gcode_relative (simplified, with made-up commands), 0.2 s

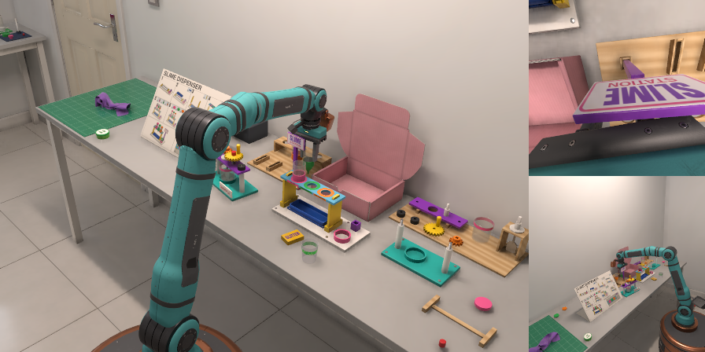R 790 125 893, 0 0 -100, -14 99 0, 41. Base. Camera -519 -999 1838, 60 62 -51, 72 -69 0

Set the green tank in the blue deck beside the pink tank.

G91 G1 X-1.3 Y-5.1 Z44.5 A0.0 B0.0 C0.3 S37.1
